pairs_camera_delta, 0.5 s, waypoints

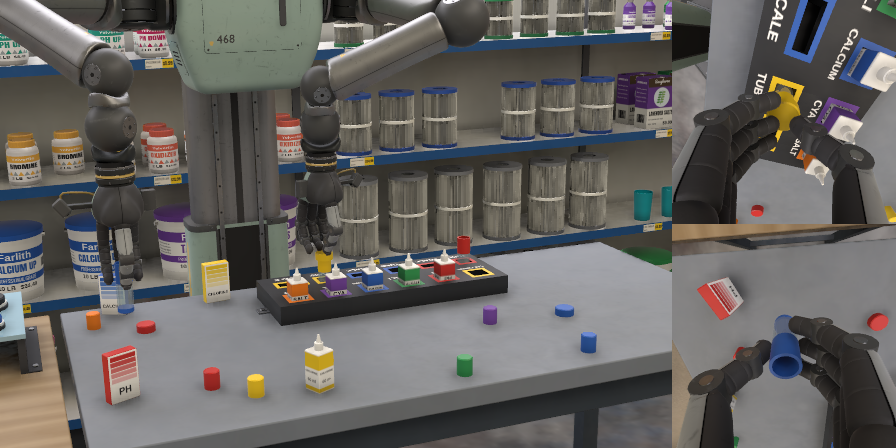R -331 80 1490, 3 97 24, -34 -22 91, 21, tips 0 -19 145, 23 13 145, 0 20 147, -23 14 146. L -25 40 1838, 2 97 24, 56 19 -81, 9, tips 0 14 145, 23 -12 147, 0 -12 144, -23 -13 146. Base. Camera 608, -3 -97 -25

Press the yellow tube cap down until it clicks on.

R: position x=+1 y=+1 z=-2 rotation rx=+0.1 ry=+0.0 rz=+0.0 grip=-15 thumb thumb_x=+0 thumb_y=+5 thumb_z=-2 index index_x=+0 index_y=+0 index_z=+0 middle middle_x=+0 middle_y=-8 middle_z=-2 ring ring_x=+0 ring_y=+0 ring_z=+0 | L: position x=+1 y=+1 z=-2 rotation rx=-0.1 ry=+0.0 rz=-0.1 grip=-9 thumb thumb_x=+0 thumb_y=-13 thumb_z=-5 index index_x=+0 index_y=+7 index_z=-3 middle middle_x=+0 middle_y=+3 middle_z=-1 ring ring_x=+0 ring_y=+7 ring_z=-3 | base forward=+0 left=+0 turn_left=+0.0
